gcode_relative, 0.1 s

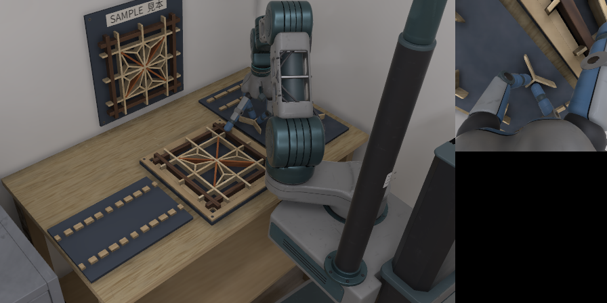R 532 -94 837, -1 0 -100, 99 14 -1, 8, tips 0 -14 158, 129 0 133, 0 14 158, -126 0 136. Base. Camera -408 785 1759, 59 -49 -64, -60 -80 5

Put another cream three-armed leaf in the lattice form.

G91 G1 X-0.5 Y-0.5 Z-2.2 A0.0 B0.0 C0.0 S8.7
